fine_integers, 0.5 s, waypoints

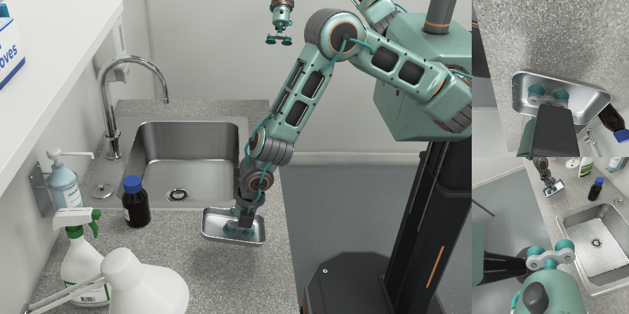R 442 -143 380, 11 70 -71, 99 -13 2, 40. L 565 346 80, 19 -4 -98, 98 0 19, 0. Camera 584 1135 861, -1 -82 -58, -100 1 1
44207,-14270,37975,-18895,-16721,-8047,4000,56452,34573,8023,21024,21013,1665,0

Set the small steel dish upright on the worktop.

44135,-14188,38010,-18897,-16732,-8045,4000,53016,42604,4023,22342,22187,-51,0
